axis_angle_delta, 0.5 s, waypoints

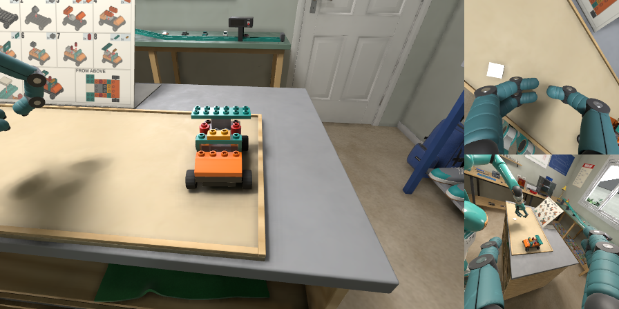R 289 -242 408, 45 86 -23, 84 -33 43, 126, tips 0 -75 146, 12 74 147, -12 74 147. L 446 332 101, 41 9 -91, 69 -69 24, 12, tips 0 16 129, 12 -12 131, -12 -13 131. Base. Head 5 35. Camera 195 8 239, 81 7 -58, 9 -100 0

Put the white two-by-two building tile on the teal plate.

right position: 0.0 0.0 0.0; rotation: 0.48 -0.44 -0.76 0.2
left position: 0.0 0.0 -0.1; rotation: -0.23 0.87 -0.44 0.1; gripper: 0.0; thumb: 0.0 -0.6 0.0; index: 0.0 0.8 0.0; middle: 0.0 0.9 0.0
base: 0.0 -0.1 0.0
